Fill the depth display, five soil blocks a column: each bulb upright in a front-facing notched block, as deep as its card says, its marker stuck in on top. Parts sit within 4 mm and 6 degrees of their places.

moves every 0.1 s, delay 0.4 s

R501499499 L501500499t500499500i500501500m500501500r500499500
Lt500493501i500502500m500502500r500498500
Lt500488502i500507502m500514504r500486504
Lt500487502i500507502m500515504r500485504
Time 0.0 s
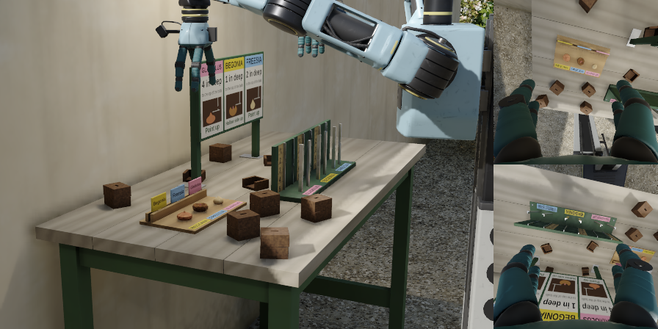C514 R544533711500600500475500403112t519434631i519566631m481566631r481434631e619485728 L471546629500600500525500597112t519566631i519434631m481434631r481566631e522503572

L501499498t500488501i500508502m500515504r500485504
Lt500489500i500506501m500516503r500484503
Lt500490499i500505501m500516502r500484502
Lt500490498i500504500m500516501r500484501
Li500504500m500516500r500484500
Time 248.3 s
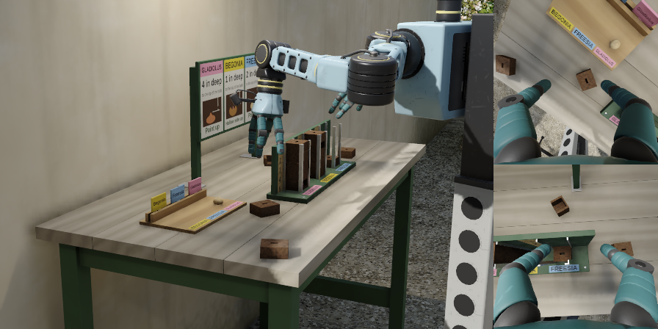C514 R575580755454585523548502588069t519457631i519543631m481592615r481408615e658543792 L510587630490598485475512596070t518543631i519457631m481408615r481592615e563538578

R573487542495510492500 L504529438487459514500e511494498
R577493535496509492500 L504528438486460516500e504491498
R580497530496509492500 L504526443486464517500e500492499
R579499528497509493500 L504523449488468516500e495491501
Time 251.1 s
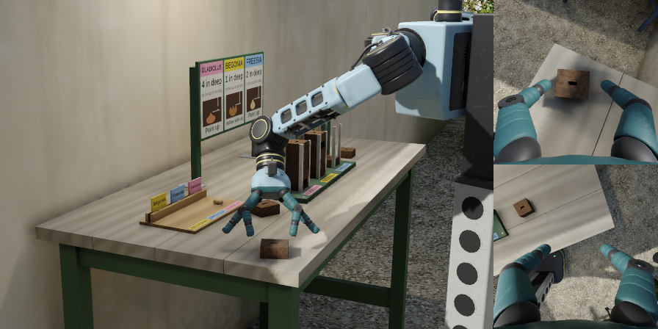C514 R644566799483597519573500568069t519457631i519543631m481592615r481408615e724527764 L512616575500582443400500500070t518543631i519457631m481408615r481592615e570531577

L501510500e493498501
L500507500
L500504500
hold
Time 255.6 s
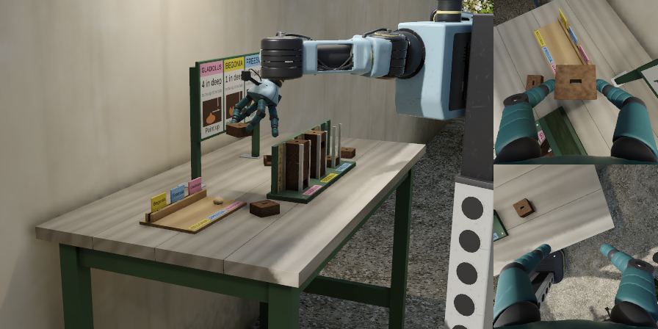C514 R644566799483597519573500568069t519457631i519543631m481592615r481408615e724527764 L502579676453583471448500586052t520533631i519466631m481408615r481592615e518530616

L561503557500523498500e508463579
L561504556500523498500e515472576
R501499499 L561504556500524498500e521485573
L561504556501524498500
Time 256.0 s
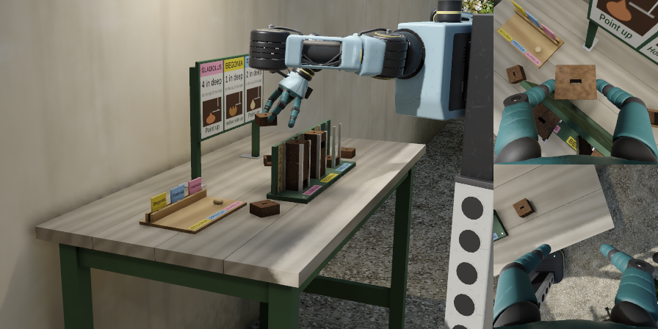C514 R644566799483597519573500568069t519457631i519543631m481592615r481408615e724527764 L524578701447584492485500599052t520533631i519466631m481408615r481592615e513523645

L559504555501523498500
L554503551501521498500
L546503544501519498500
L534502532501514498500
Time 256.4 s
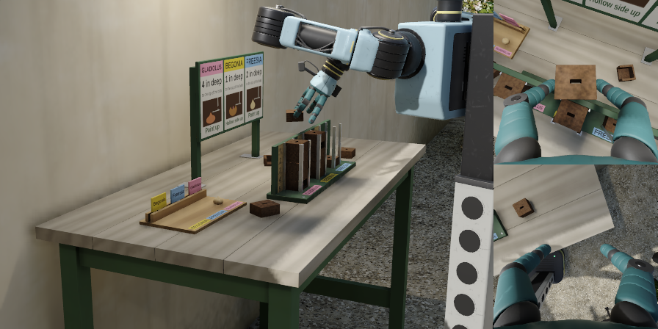C514 R644566799483597519573500568069t519457631i519543631m481592615r481408615e724527764 L545579721447584506513502599052t520533631i519466631m481408615r481592615e520516672

L522502520501510498500
L511506510
L504510503
L501511500
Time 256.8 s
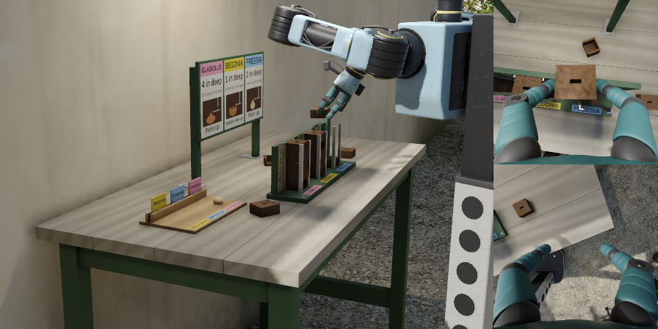C514 R644566799483597518573500568069t519457631i519543631m481592615r481408615e724527763 L562580737450585517535502594052t520533631i519466631m481408615r481592615e528516686

L500508499
L500505499
hold
hold
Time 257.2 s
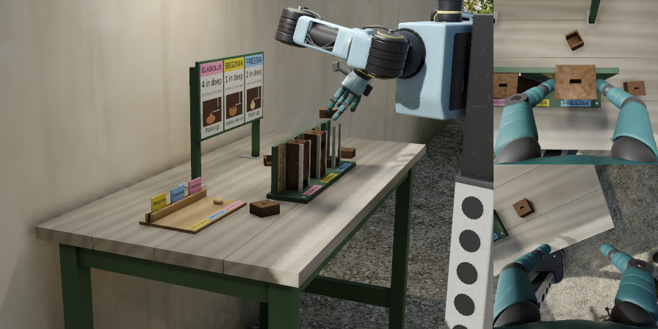C514 R644566799483597518573500568069t519457631i519543631m481592615r481408615e724527764 L568582743453586521543501590052t520533631i519466631m481408615r481592615e531518690

hold
hold
hold
L500500498
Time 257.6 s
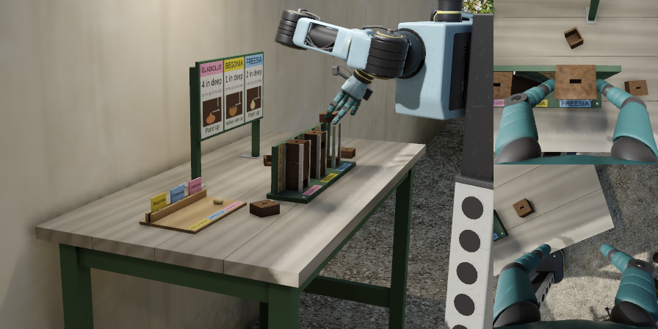C514 R644566799483597518573500568069t519457631i519543631m481592615r481408615e724527763 L568584743453586521543501590052t520533631i519466631m481408615r481592615e531519691

L499499497
hold
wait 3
L501502498
L502505497
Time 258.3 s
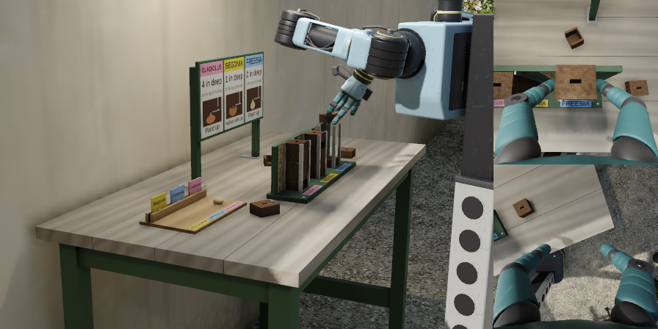C514 R644566799483597518573500568069t519457631i519543631m481592615r481408615e724527763 L568584743453586521543501590052t520533631i519466631m481408615r481592615e531519690

L501507497
L500506498
L499505499501501501500
L499505499501501502500
L500505499502500503500
L501506498502500504500
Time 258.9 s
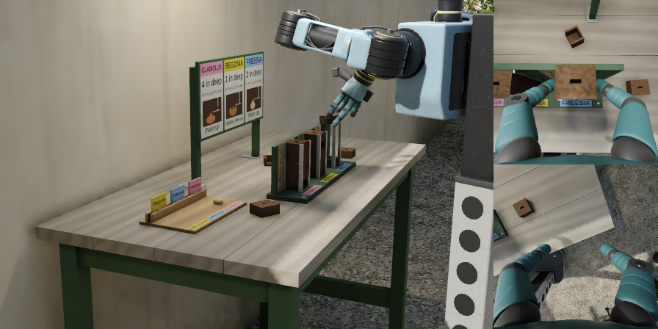C514 R644566799483597518573500568069t519457631i519543631m481592615r481408615e724527763 L568586742453586521543501590052t520533631i519466631m481408615r481592615e531519691

L501505498502500505500
L501505498502500504500
hold
hold
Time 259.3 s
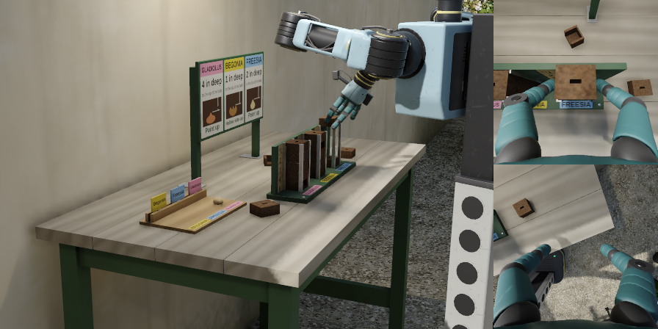C514 R644566799483597518573500568069t519457631i519543631m481592615r481408615e724527763 L568588743452585523543501590052t520533631i519466631m481408615r481592615e532520691

hold
hold
L500504498
L500510498
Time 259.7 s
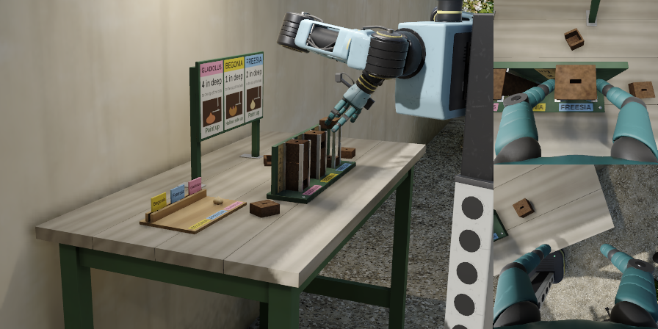C514 R644566799483597518573500568069t519457631i519543631m481592615r481408615e724527763 L568589743448582524543501590052t520533631i519466631m481408615r481592615e533521693

L500517499
L500520499
L499522498
L500522498
L500523498
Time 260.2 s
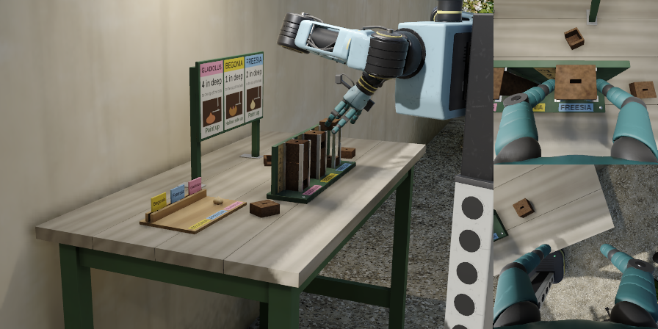C514 R644566799483597518573500568069t519457631i519543631m481592615r481408615e724527763 L568591742448582524543501590052t520534631i519466631m481408615r481592615e533521693

L500523498
L500523498500500500500
L500522498
L499521499
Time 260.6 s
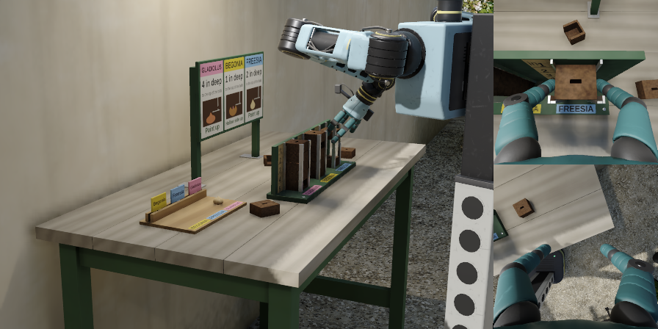C514 R644566799483597518573500568069t519457631i519543631m481592615r481408615e724527763 L568598742448582524543501590052t520534631i519466631m481408615r481592615e534525695

L499518499
L500514498
L500509498
L500505498
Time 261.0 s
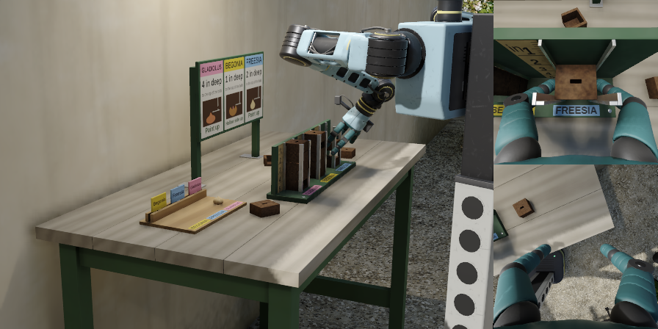C514 R644566799483597518573500568069t519457631i519543631m481592615r481408615e724527763 L568607742448582524543501590052t520534631i519466631m481408615r481592615e535530696

hold
hold
Lt500509500i500491500
Lt500517499i500485500
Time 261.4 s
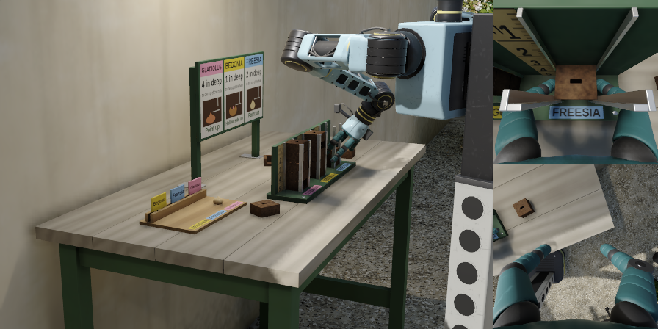C514 R644566799483597518573500568069t519457631i519543631m481592615r481408615e724527763 L568612742448582524543501590052t520534631i519466631m481408615r481592615e536533697

Lt500524498
L500500499t500509499
Lt499496501i500500499
Lt499490501i500503500
Lt499492501i500504500
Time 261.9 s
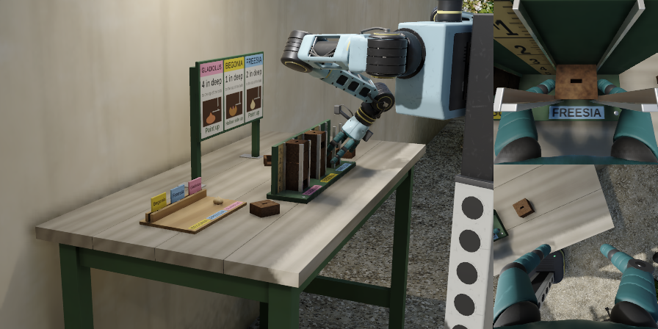C514 R644566799483597518573500568069t519457631i519543631m481592615r481408615e724527763 L568613742448582524543501590064t520541631i519461631m481408615r481592615e536533697

hold
hold
hold
L500493499
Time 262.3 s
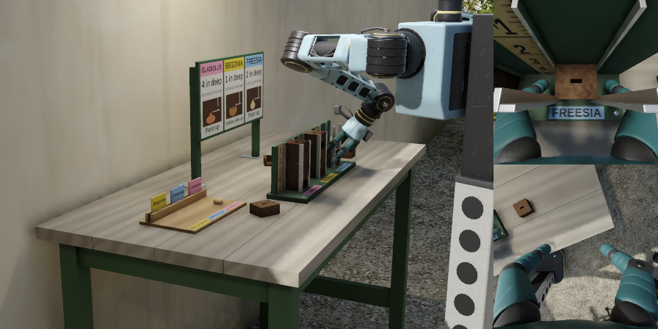C514 R644566799483597518573500568069t519457631i519543631m481592615r481408615e724527763 L568613742448582524543501590075t519546631i519455631m481408615r481592615e536533697

L500485499
L500472499
L500461499
L500452499
L498449501499501500500
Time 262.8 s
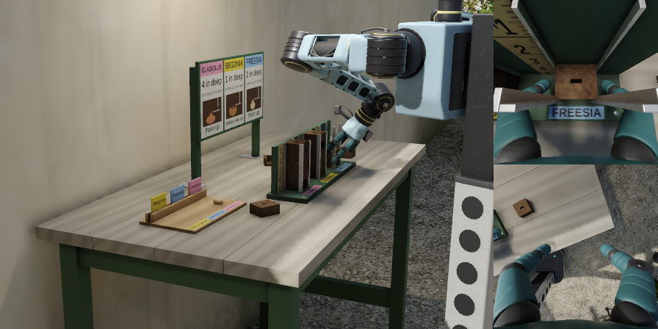C514 R644566799483597518573500568069t519457631i519543631m481592615r481408615e724527763 L568612742448582524543501590071t519543631i519457631m481408615r481592615e536532697

L489450508495505499500
L477454518491510497500
L461460530486517494500
L449466539482523492500
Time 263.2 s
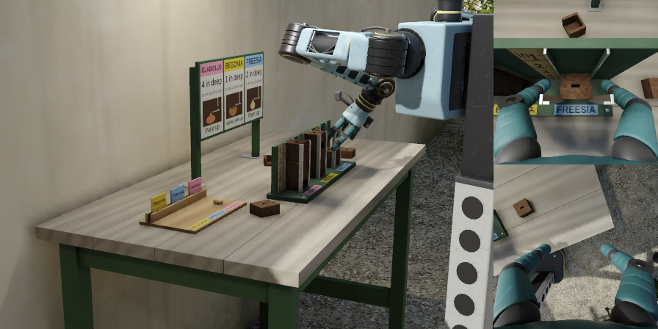C514 R644566799483597518573500568069t519457631i519543631m481592615r481408615e724527763 L568601742448582524543501590071t519543631i519457631m481408615r481592615e534527695

L441475542480528490500
L438487539480532488500
L440508527482534486500
L443529514484535486500
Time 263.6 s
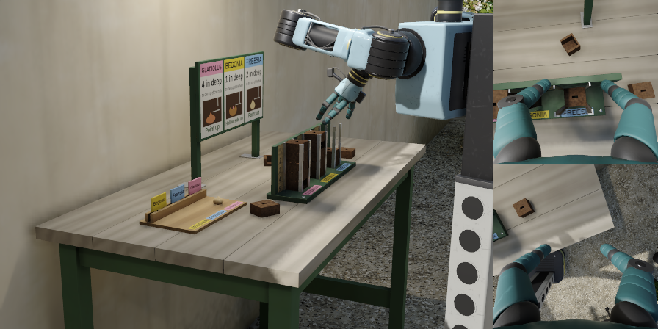C514 R644566799483597518573500568069t519457631i519543631m481592615r481408615e724527763 L559583750455587521555509583071t519543631i519457631m481408615r481592615e529517687

L451549499486534486500
L458560490489532487500
L466561485491527488500
L473555485494522490500
